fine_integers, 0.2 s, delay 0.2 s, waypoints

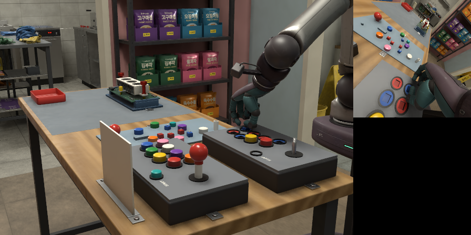R 498 60 45, 1 1 -100, 8 -100 -1, 8, tips 17 32 101, 18 65 108, 7 43 74, -10 41 66, -22 39 59. Camera 1038 922 363, -36 -89 -28, -92 38 -1
49831,5960,4466,-31250,-1198,-194,767,1684,3153,10118,1756,6503,10824,661,4339,7383,-977,4066,6564,-2174,3880,5941

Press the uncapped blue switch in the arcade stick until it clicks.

53612,2683,6059,-31428,-1143,-175,2760,1686,1435,11109,1659,7086,10726,661,4344,7399,-981,4075,6487,-2132,3879,5852
